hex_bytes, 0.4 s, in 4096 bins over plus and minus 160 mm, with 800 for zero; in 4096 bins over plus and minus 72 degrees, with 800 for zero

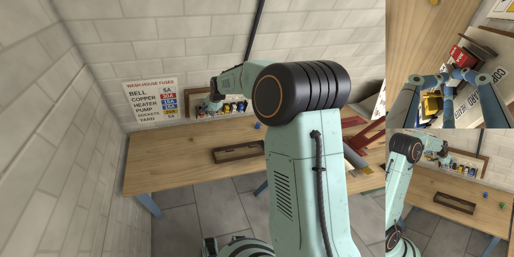R 99 526 606, -6 91 42, -16 -43 89, 13, tips 0 -10 142, 15 6 145, -16 6 145. Base. Head -3 48. Camera 1535, 0 75 67, 100 0 0

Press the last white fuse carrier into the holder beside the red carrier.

8047F97FC804809804FFF80071A89A96D8B293A6858B093B800800800800800
